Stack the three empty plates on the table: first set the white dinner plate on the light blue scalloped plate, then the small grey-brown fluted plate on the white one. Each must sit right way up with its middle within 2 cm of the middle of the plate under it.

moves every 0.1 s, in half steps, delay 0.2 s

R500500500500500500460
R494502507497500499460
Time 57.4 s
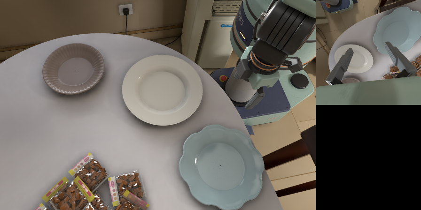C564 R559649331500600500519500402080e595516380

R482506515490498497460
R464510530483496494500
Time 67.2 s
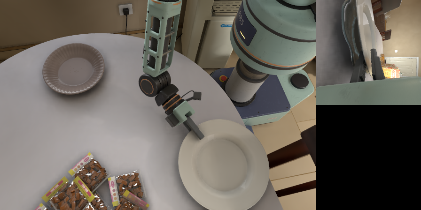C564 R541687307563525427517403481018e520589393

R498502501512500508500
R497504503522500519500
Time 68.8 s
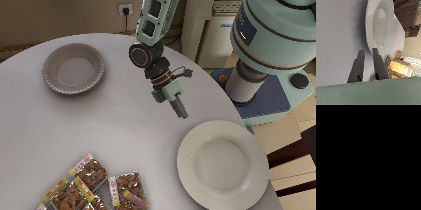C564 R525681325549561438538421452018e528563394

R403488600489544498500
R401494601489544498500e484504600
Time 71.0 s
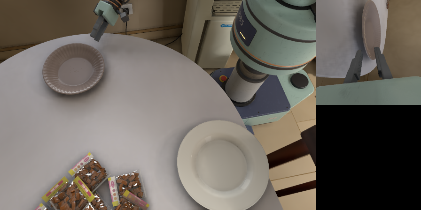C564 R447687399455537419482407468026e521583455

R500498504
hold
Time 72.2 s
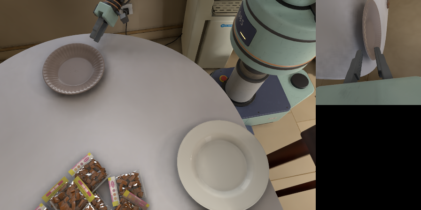C564 R446687399455537419482407468026e521583455

R482518468
R480516463
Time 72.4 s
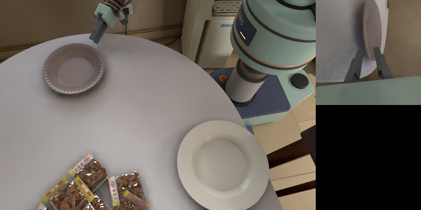C564 R445688398455537419482407468026e520584455

R479512461
R480508463
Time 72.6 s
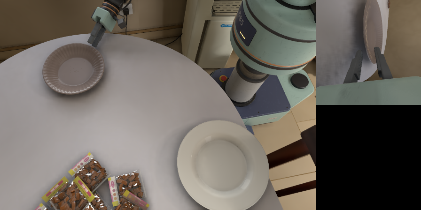C564 R444690396455537419482407468026e519586453

R481504467500500500474
R486500475
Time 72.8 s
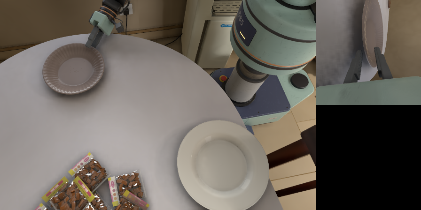C564 R442691392455537419482407468026e518588451

R489500483
R493498488
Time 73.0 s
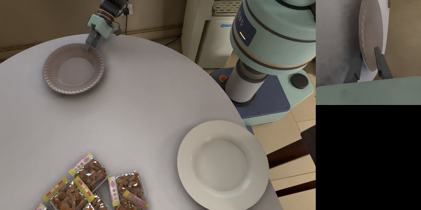C564 R440692389455537419482407468026e517590449

R496498491
R500496494
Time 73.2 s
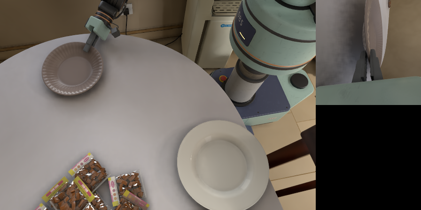C564 R439692387455537419482407468006e517591448

R499496492
R496494489
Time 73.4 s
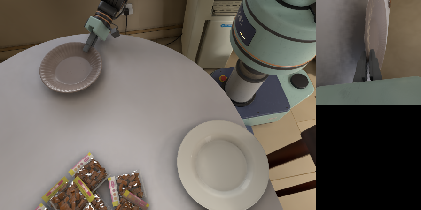C564 R438692387455538419481407467004e517591448

R496490489500500500500
R496476489
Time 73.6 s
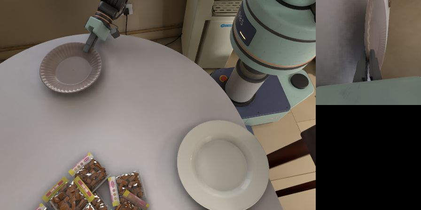C564 R438692386455538419481407467004e517591447

R498460488
R494448489502500499500
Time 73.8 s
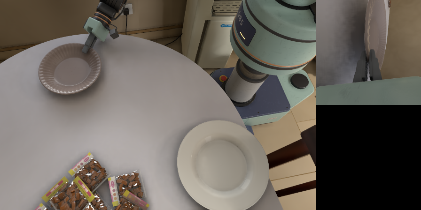C564 R438691385455538419481408467004e517590447

R493448492
R493462494
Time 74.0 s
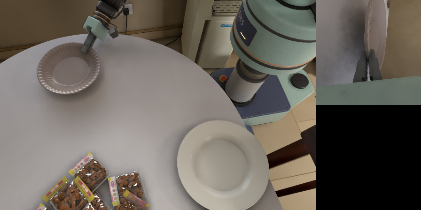C564 R438689384455538419481408467004e517588446

R497480497
hold
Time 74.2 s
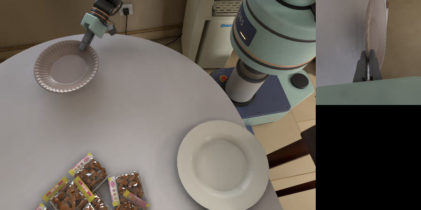C564 R437683383455539420481408466004e518584445

hold
hold
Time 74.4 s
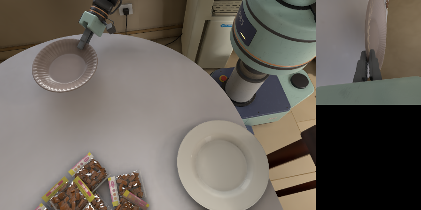C564 R437682383455539420480408466004e518582445

hold
R501498502
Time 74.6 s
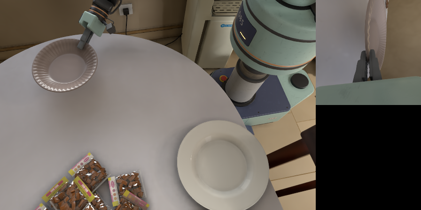C564 R437682383455539420481408466004e518582445

R501498504
R502498506
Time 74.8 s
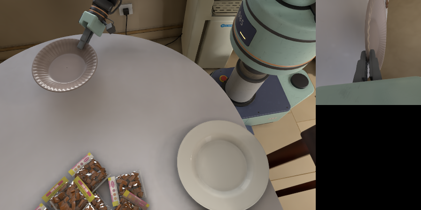C564 R437682383455539420481408466004e518582445

hold
hold
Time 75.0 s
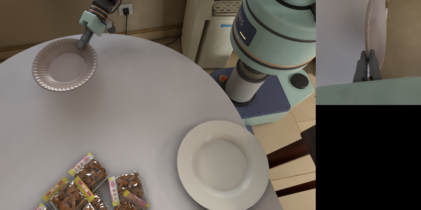C564 R437682383455539420481408466004e518582445

hold
R515492490498496501500
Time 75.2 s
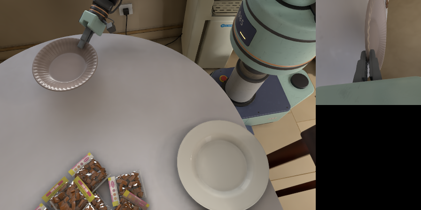C564 R437682384455539420481408466004e518582445

R532486477498490501500
R559482457499482503500
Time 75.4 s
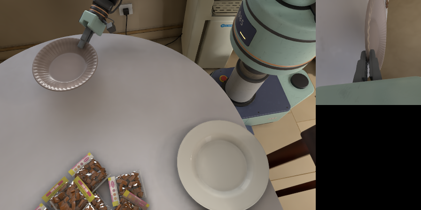C564 R437682384455539420481408466004e518582445

R580484440501474502500
R598490425500468500500e503470467
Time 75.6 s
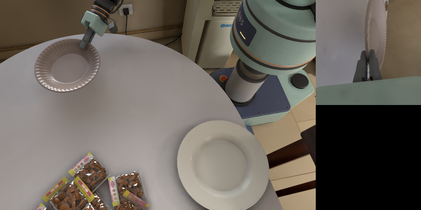C564 R440681382458539418482408466004e518581445

R608492417500464500500
R613496413500462500500
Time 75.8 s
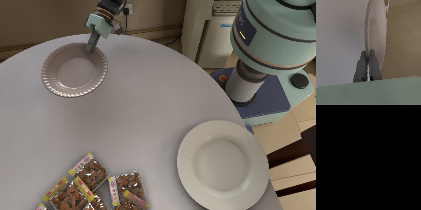C564 R447680376464539415485408464004e519579444

R616498412500460500500
R616498412500460500500
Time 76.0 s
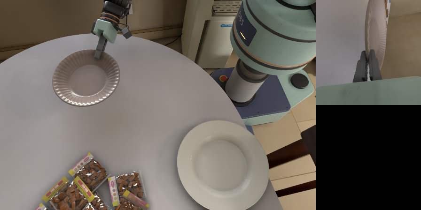C564 R453680371471539413488408463004e519576440

R617498414500460500500
R615496414500462500500
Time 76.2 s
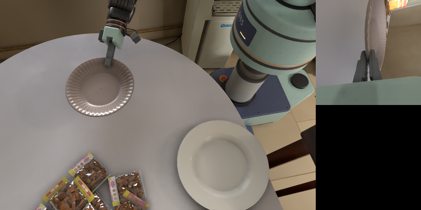C564 R466679361484540410493408461004e519574437

R614496417500462500500
R613496415500462500500
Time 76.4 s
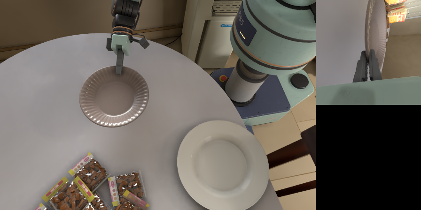C564 R473680356492540409497408460004e519573433

R616498416500460500500
R616498416500460500500
